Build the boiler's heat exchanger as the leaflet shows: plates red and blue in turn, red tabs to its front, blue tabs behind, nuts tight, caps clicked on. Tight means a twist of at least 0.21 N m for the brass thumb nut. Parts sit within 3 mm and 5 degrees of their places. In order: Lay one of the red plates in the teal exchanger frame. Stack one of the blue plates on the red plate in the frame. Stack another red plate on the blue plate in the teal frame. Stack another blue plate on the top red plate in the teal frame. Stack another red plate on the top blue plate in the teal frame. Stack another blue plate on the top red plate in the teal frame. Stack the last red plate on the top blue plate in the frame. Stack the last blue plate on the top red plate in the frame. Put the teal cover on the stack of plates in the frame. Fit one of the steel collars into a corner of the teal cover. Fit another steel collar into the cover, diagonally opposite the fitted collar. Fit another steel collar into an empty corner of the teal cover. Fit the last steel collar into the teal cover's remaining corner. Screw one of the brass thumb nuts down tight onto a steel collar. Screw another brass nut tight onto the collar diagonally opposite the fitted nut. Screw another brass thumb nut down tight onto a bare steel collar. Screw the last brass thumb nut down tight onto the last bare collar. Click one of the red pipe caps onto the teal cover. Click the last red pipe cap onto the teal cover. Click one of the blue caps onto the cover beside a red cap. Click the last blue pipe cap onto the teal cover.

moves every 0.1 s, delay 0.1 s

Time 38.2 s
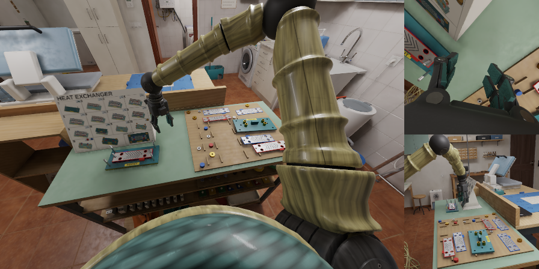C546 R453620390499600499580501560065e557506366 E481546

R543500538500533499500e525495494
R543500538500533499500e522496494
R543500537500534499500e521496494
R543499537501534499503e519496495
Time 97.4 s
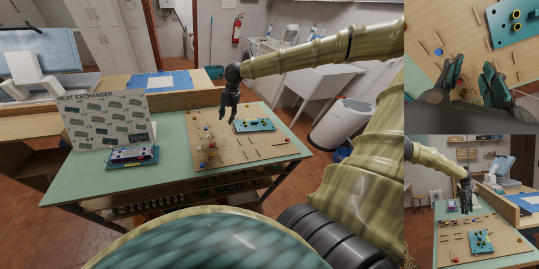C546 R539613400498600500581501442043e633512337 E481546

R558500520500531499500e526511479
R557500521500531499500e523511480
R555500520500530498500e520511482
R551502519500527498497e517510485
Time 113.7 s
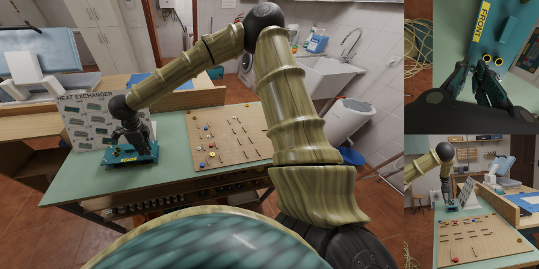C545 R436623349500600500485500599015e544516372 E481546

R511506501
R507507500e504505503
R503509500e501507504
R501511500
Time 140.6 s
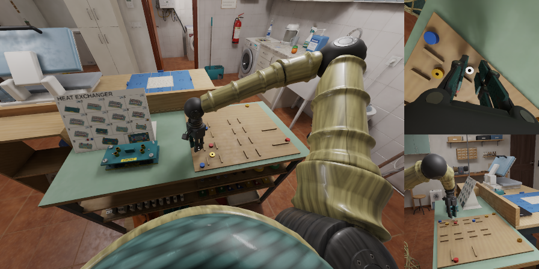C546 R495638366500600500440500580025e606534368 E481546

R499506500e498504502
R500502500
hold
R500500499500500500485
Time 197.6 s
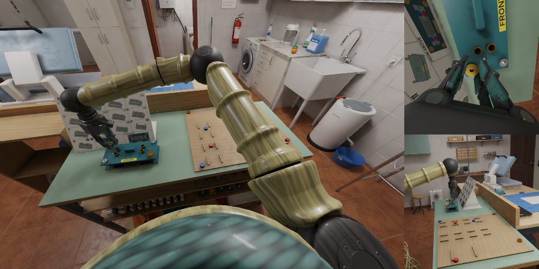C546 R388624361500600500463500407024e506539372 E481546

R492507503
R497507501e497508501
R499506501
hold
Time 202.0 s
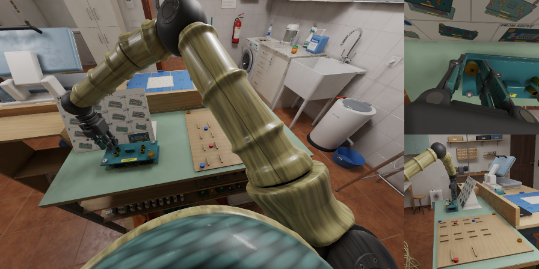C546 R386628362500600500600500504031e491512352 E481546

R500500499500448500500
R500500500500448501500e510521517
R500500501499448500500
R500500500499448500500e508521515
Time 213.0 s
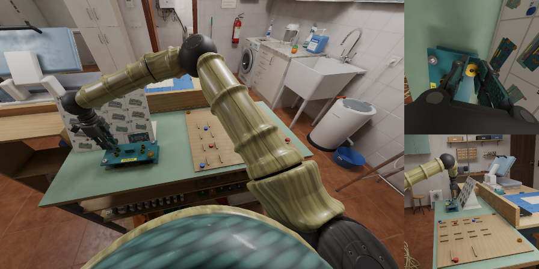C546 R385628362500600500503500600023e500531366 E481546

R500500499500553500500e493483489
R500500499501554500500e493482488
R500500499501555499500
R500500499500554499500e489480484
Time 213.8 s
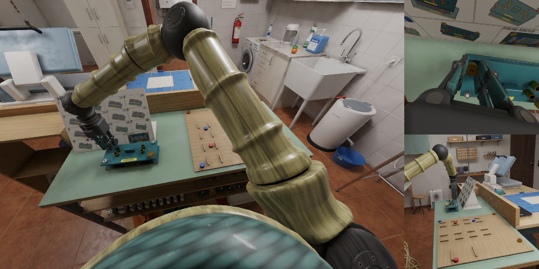C546 R385628362499600500599501490023e493515355 E481546

R500501498500555499500e485481477
R500501498500555499500
R500501498500554499500e483483474
R500501498500550499500
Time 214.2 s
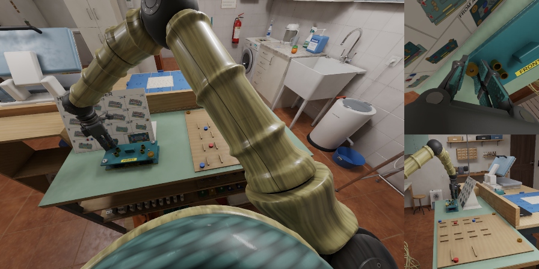C546 R385628362499600500559500419023e487506345 E481546

R500501498500539499500e486489479
R500501498500520499510
R500501498500487499508e503505507
R500500499500459500500
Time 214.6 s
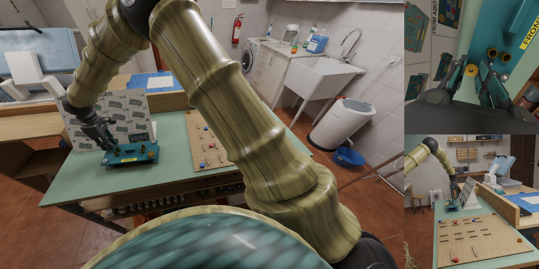C545 R386628362500600500520500402033e482502337 E481546

R500499501500448500500e516516526
R500500500500447500500
R500500500500448500500e515519525
R500499500500448500500
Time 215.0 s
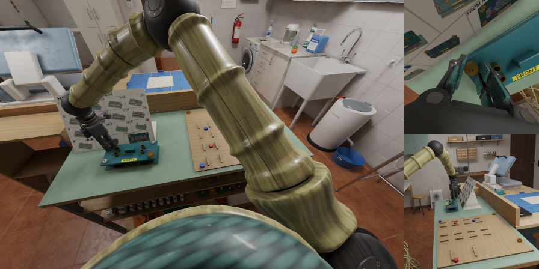C546 R386628362500600500583500444031e488508346 E481546

R500500501499448500500e514521522
R500500500499448500500
R500500500499448501500e512519518
R500500500500448501500e511520517
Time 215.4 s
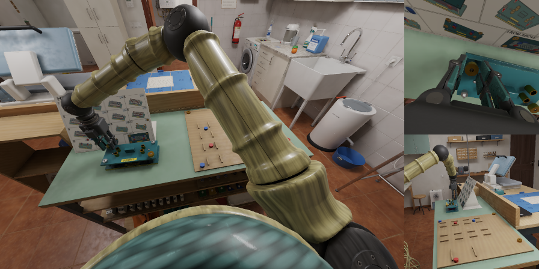C546 R386628362500600500598500520031e493516356 E481546

R500500500500448500500
R500500500500448500500e507520514
R500500500500447500500
R500501500500447500500e507520512
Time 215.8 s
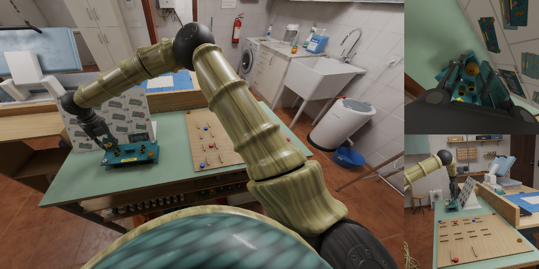C545 R386628362500600500554500584031e498525363 E481546

R500500500500448500500
R500500500499448500500e506518510
R500499500499448500500e505519510
R500500500500448500500
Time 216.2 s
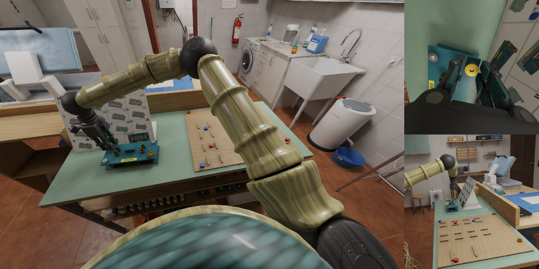C545 R386628362500600499477501597031e501533367 E481546

R500501500500448500500e504515507
R499500499500448500500e504517507
R500500500500448500500
R500500500500448500500e504513505
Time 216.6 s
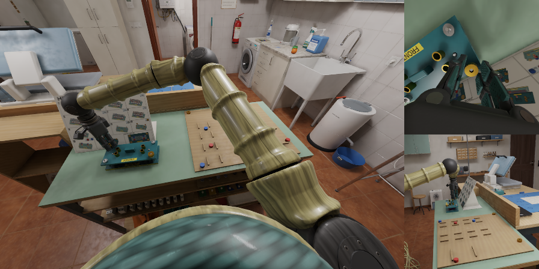C546 R385628362500600500414500551031e502540370 E481546

R500500500499448500500
R500501500499448500500e503514505
R500500500500449500500e504514505
R500500499500450500500
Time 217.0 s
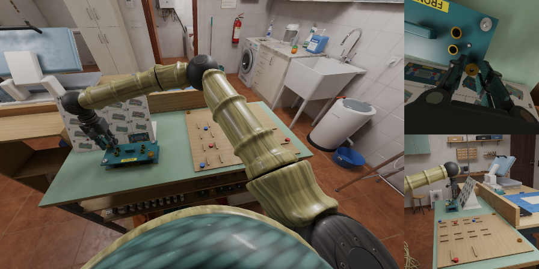C546 R386628362500600500403500475031e503546373 E481546

R500499500500450500500e502510503
R500500500500450500500
R500501500499450500500e502511503
R500499500499453500500
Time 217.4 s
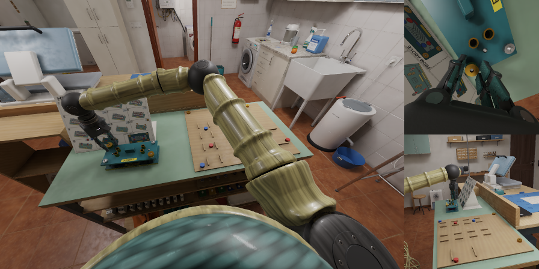C546 R386628362500600500448500415031e504550374 E481546

R500500500500470500500e502508502
R500500500500489500500
R500500500500498500500
hold
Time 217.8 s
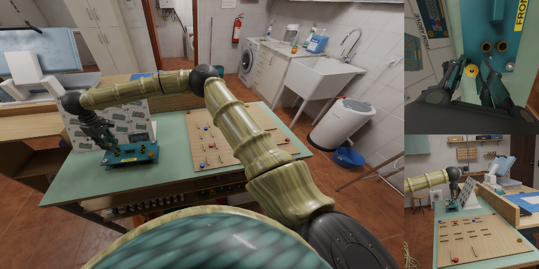C546 R386628362500600500482500402031e504554375 E481546

R500500499500503500488
R500500499500520500500
R500500500500540500500e499491498
R500500500501550500500e499492498
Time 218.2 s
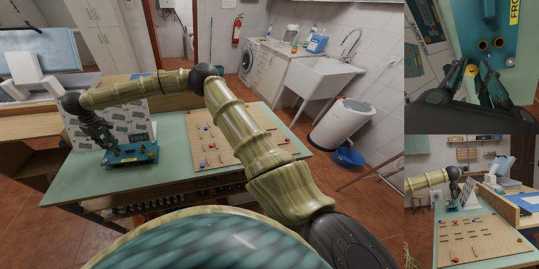C546 R386628362500600500462500407025e504552374 E481546

R500500500501552500500
R500500500500552500500e499489497
R500500500500552500500e498490497
R500500500501552500500e497488496
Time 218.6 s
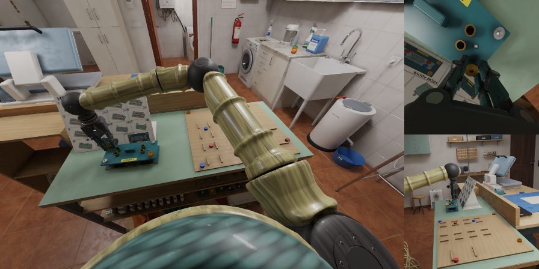C545 R386628362500600499408499462025e504548374 E481546

R500500500501552499500e497489496
R500500500500552499500
R500500500500552500500e497486495
R500499500501552500500
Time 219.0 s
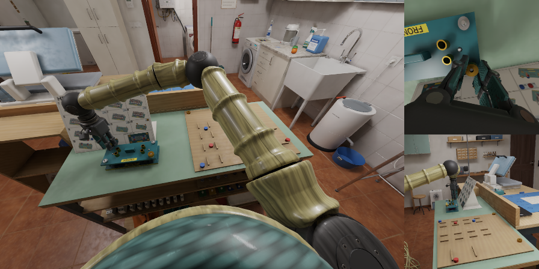C546 R386628362500600499404500530024e503543372 E481546

R500500500501552499500e495485493
R500500499501552499500e496487494
R500500499500552500500
R500500499500552500500e496484492
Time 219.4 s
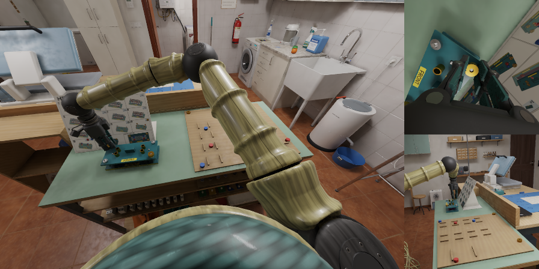C546 R386628362500600500463500593023e501537369 E481546

R500500499500551499500
R500500499500552499500e494483490
R500500499501553499500e494483490
R500500499501554500500
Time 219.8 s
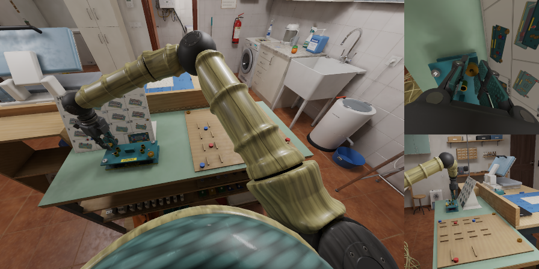C546 R386628362500600499540501592023e499529365 E481546

R500500499500555500500e492479486
R500500499500555499500e491481486
R500500499500554499500e490481484
R500500499501554499500e489480482
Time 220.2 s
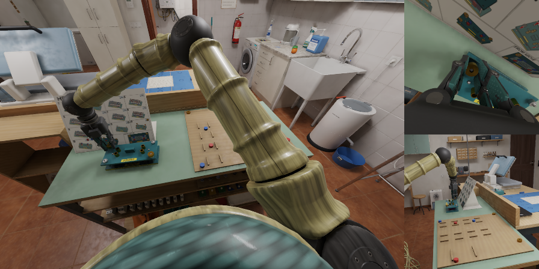C546 R386628362500600499595501532023e496521360 E481546

R500500498501555499500
R500500498500555499500e487479479
R500500498500554499500
R500500498500555499500e485481476
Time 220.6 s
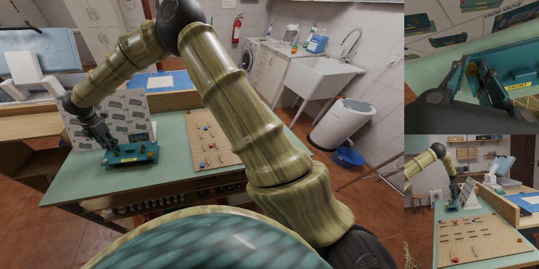C546 R386628362499600500588500452023e491512351 E481546

R500500498501555499500e484482475
R500500498501552499500
R500500498500541499500
R500500498500523499510e493494489
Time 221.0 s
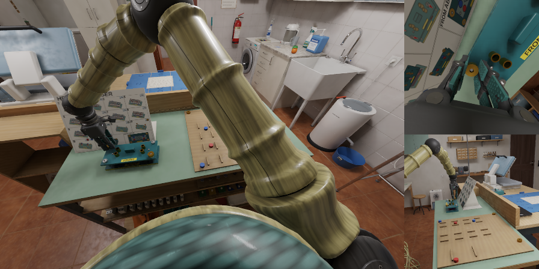C546 R386628362500600500528500404023e484504341 E481546

R500500498500490500508
R500500499500466500500e511511518
R500500500500467500500
R500500501500477500500
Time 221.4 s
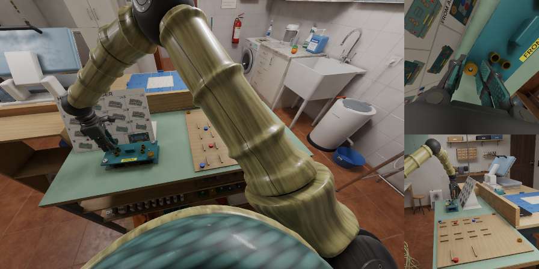C546 R386628362500600500546500411031e485505342 E481546

R500499500500482500500
R500499500499483500500
R500500500499484500500e506507510
R500500500500481500500
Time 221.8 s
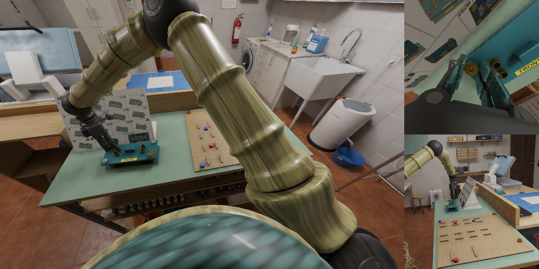C545 R386628362500600500569500428031e487507346 E481546

R500500500500468500500e509513515
R500500499500455500500
R501500501500451501500e513518520
R500500500500450500500
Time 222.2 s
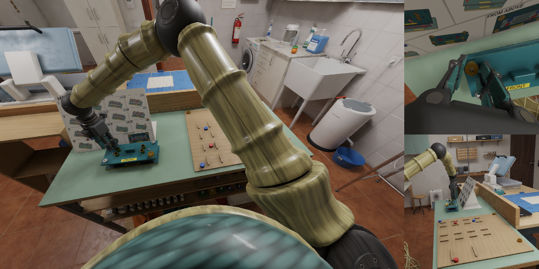C546 R386628362500600500597500474031e491512352 E481546

R500500500499450500500e510521518
R499500500499449500500
R500500501500450500500e510520516
R500500500500450500500
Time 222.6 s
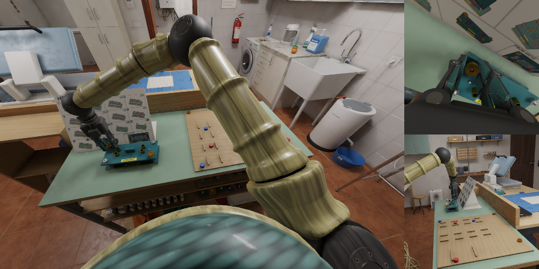C546 R385628362500600500587500549031e496521359 E481546

R500500500500450500500e508518512
R500500500500450500500
R500500499499449500500e507519511
R500500500499449500500
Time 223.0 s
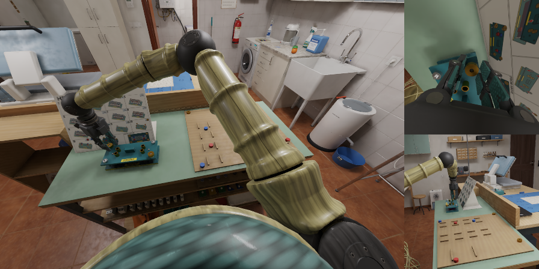C546 R386628362500600500529500596031e499529365 E481546

R500500500500450500500e506517509
R500500500500450501500
R500501500500450500500e504515507
R500499500500450500500
